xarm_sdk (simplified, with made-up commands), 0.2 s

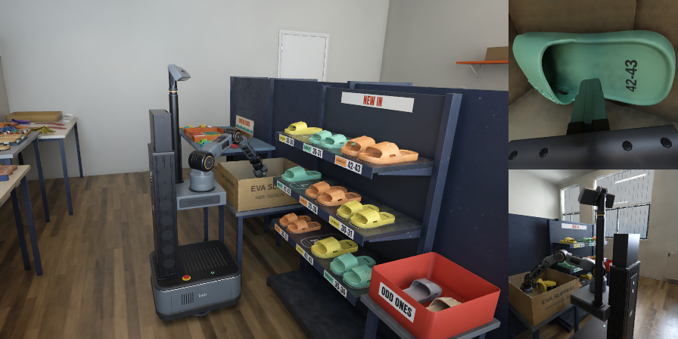R 615 337 630, 47 5 -88, -87 -9 -48, 0. Base. Camera -360 -1817 1375, 37 89 -27, 93 -37 3
arm.set_servo_cartesian([614.9, 337.3, 629.5, -151.6, -0.1, -83.9])
arm.set_gripper_position(0)
base.move(0.0, 0.0, 0.0)

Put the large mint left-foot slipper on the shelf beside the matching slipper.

arm.set_servo_cartesian([614.9, 337.4, 624.4, -151.5, 0.0, -83.9])
